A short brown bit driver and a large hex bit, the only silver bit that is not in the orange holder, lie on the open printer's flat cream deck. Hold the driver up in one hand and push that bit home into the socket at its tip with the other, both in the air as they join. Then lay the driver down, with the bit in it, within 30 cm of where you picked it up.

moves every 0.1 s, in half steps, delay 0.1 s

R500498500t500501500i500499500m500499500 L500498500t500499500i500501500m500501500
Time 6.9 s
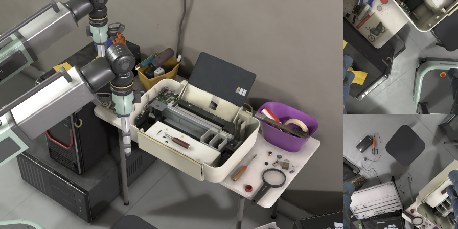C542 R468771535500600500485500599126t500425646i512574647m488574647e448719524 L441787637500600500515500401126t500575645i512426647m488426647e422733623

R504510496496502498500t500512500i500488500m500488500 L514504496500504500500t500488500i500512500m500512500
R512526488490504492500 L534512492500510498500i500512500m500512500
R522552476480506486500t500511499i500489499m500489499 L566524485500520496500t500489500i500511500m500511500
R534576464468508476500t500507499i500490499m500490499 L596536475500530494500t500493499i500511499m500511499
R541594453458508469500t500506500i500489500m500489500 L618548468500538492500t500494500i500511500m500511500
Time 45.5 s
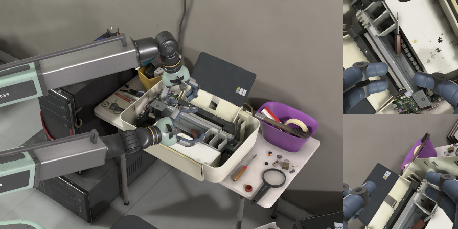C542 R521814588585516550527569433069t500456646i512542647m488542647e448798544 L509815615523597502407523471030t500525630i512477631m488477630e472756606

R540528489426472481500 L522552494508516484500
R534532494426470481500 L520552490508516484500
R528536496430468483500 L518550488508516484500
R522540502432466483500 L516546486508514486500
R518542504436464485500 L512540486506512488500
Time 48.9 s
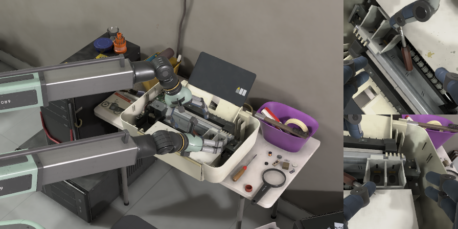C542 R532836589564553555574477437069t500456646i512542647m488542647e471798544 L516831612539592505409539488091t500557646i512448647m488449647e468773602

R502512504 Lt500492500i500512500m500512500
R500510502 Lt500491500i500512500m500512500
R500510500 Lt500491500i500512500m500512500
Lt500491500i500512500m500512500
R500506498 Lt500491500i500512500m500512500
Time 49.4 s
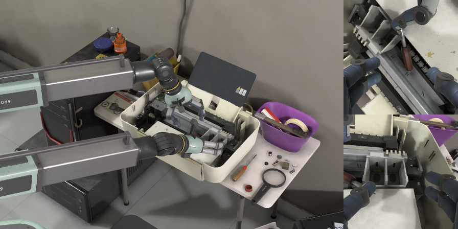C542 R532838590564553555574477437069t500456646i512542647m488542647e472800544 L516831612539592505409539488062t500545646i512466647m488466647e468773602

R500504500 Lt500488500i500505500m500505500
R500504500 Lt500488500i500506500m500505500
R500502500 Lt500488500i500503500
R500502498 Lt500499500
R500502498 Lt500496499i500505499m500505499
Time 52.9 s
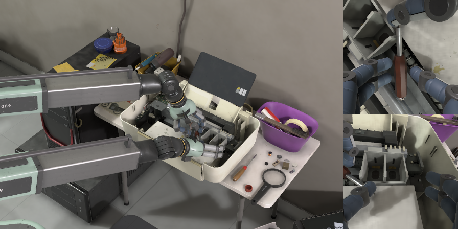C542 R533841589564553555574477436068t500457646i512542647m488542647e472803544 L519845613537593507410538480025t500522645i512480646m488480646e473785602

L500500500
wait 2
Rt500497500
Lt500496500i500504500m500504500
L500498500500498502500
L500500500498494502500t500496500i500504500m500504500
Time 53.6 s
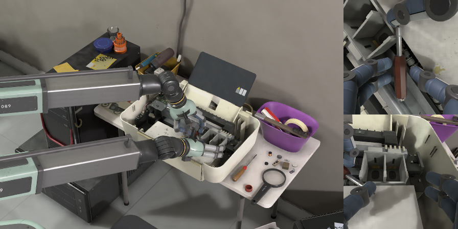C542 R533841589564553555574477436069t500456646i512542647m488542647e472803544 L519845613537593507410538480023t500521645i512480646m488480646e473785602

L500500500498492500500t500496500i500499500m500504500
L500500500498492500500t500496500i500499500m500504500
Lt500498500m500504500
Rt500498499 Lt500496499i500505499m500504499
Lt500490495i500509497m500508496
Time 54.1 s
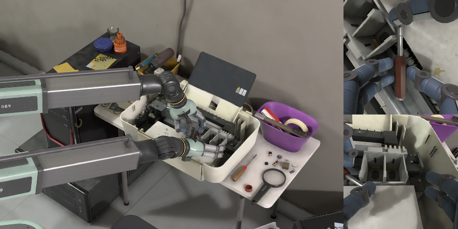C542 R533841589564553555574477436069t500456646i512542647m488542647e472803544 L519845613536593508410537476016t500516646i512482646m488484647e474785601

Lt500485493i500513496m500512495
Li500511496
Lt500486494i500511496m500512495
Rt500498501
R498498500
R498492498
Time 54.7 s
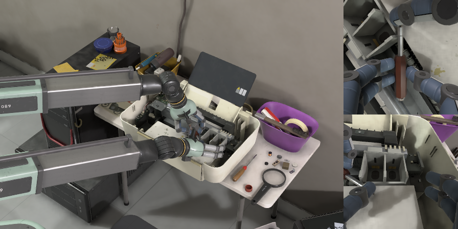C542 R533841589564553555574477436069t500456645i512542647m488542647e472803544 L519845613536593508410537475013t500515645i512484646m488485646e474785601

R498482490
R496468480
R495452462 L498494498
R491438444498502498500t500501500 L496488498
R485428426498504498500 L494478498
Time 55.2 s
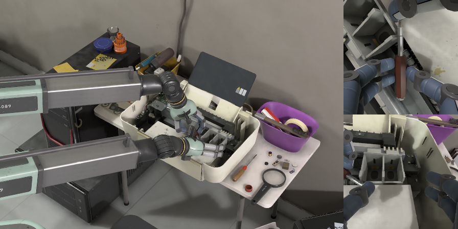C542 R532838587564554555574477437070t500455646i512542647m488542647e472799542 L519845613536593508410537475012t500515645i512484646m488485646e474785601

R475424414 L492470498500498500500
R463426403500506500500t500501500 L486460492498494502500
R453436399500506500500 L478456486494490508500
R443444403502508500500 L472462478488484514500
R441452409 L466476472484478520500
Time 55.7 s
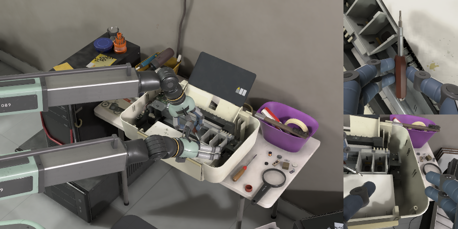C542 R527825571566553553572476435069t500456646i512542647m488542647e464788528 L517840612535593508411536473012t500515645i512484646m488486646e472780600

R445462425500506500500 L464488468482472524500
R457470439500504500500 L462492465482468526500
R473482462 L462494465484468528500
L462496465486468528500
R494496492 L466504468488470526500
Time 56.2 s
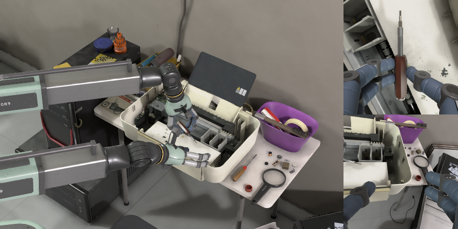C542 R518817557568553551569476432069t500456646i512542647m488542647e453782516 L510837607520598502413518454012t500515645i512484646m488486646e474776599

L470514472490474522500
L478524480492482516500
L486530488
L492530494498496506500
L496524498
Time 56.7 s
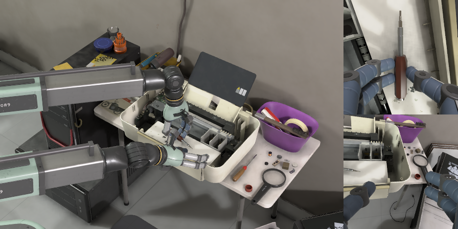C542 R517817556568553551569476432069t500456646i512542647m488542647e452781516 L505840601506600497420503440012t500515645i512484646m488486646e477777597

L498516500
hold
hold
hold
Lt500493497i500505498m500506498
Lt500499500i500501500m500501500
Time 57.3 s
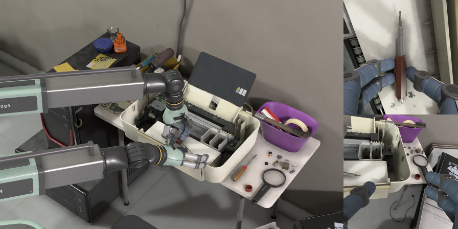C542 R517817556568553551569476432069t500456646i512542647m488542647e452781516 L504843601505600497420502440012t500515645i512484646m488486646e477780597

Lt500502500i500498500m500498500
Lt500504500i500496500m500496500
Lt500508500i500492500m500492500
Lt500509500i500492500m500492500
L500498500t500509501i500496501
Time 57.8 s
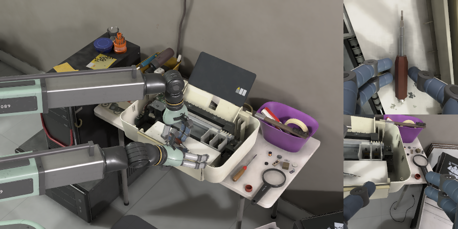C542 R517817556568553551569476432069t500456646i512542647m488542647e452781516 L504844601505600497420502440024t500520645i512479646m488480646e477780597

Lt500507501
hold
hold
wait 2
L500492500t500501501
L500480500
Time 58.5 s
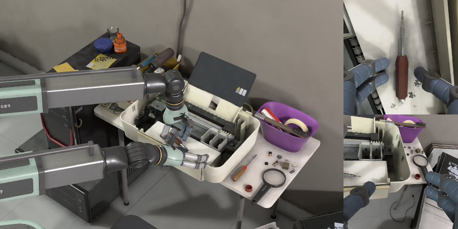C542 R517817556568553551569476432069t500456646i512542647m488542647e452781516 L504844601505600497420502440034t500527645i512476647m488476646e477780597

L500460500t500499501
L500440500t500498500
L500416500t500497500
L500396500t500498499
L500392500
